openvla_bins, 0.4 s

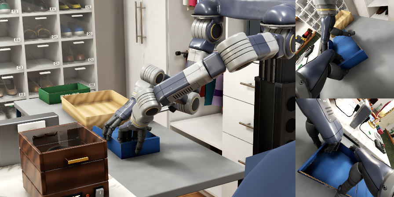R -67 137 1745, 5 96 26, -89 16 -42, 96, tips 13 -37 106, 21 127 109, 4 129 109, -13 126 109, -29 120 89. L -37 173 1651, -1 95 32, 44 29 -85, 0, tips 15 -41 122, 19 -56 124, 5 -57 124, -13 -58 120, -27 -58 109. Base. Camera 1466, -2 -97 -25

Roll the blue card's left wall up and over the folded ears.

128 123 127 128 128 128 255 128 128 128 128 128 128 128 128 128 128 128 128 128 128 128 128 133 130 115 130 123 1 128 125 125 128 130 126 128 130 127 128 128 128 128 128 128 128 128 128
